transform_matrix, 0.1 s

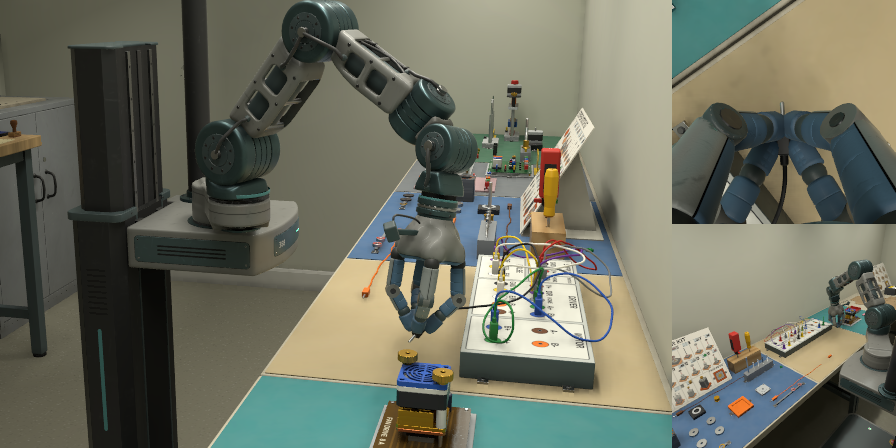R 480 -341 70, -11 -17 -98, -22 96 -15, 7, tips 0 -9 157, 9 0 158, 0 17 156, -18 0 156. Base. Camera 617 -1551 525, -21 95 -24, 98 22 1
matrix: -0.968 -0.224 -0.113 0.480 -0.203 0.964 -0.174 -0.341 0.148 -0.145 -0.978 0.070; gripper: 0.007; thumb: 0.000 -0.009 0.157; index: 0.009 0.000 0.158; middle: 0.000 0.017 0.156; ring: -0.018 0.000 0.156
base: 0.000 0.000 0.000

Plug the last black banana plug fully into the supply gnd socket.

matrix: -0.969 -0.223 -0.105 0.481 -0.203 0.964 -0.172 -0.332 0.139 -0.145 -0.980 0.078; gripper: 0.000; thumb: 0.000 0.005 0.149; index: -0.013 0.000 0.143; middle: 0.000 -0.002 0.146; ring: 0.000 0.000 0.147
